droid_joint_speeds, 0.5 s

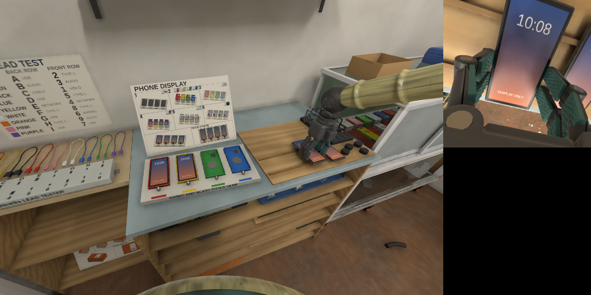R joints 144 44 20 109 -60 -58 14, 690 -375 900, 0 -1 -100, 32 -95 1, 70. Torso joints 533. Base. Camera 136 -1 1391, 76 1 -65, 1 -100 0

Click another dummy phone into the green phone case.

[-0.03, -0.30, 0.21, 0.16, 0.13, 0.11, 0.40, 0.45, 0.002, 0.000, 0.000, 0.000]
